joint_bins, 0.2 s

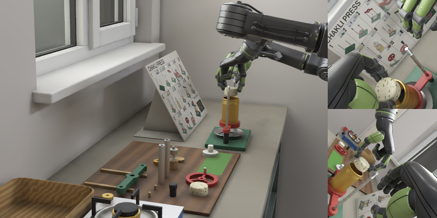R joints 52 27 -34 69 111 -78 -80, 549 -80 206, 11 58 -81, -15 81 57, 30, tips 15 25 124, 21 69 126, 4 69 125, -12 70 122, -28 72 109. L joints 102 26 -106 112 57 -77 95, 489 51 199, 1 1 -100, -100 -4 -1, 43, tips 15 -17 125, 24 -75 126, 6 -75 125, -10 -41 64, -22 -39 57. Torso joints 409. Base. Camera -394 1657 588, 57 -78 -25, -80 -60 2

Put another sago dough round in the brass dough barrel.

128 128 128 128 128 128 128 80 128 128 128 128 128 128 128 128 128 128 128 128 128 128 128 128 129 128 128 128 128 128 105 128 128 128 128 128 128 128 128 128 128 128 128 128 128 128 128 128 128 128
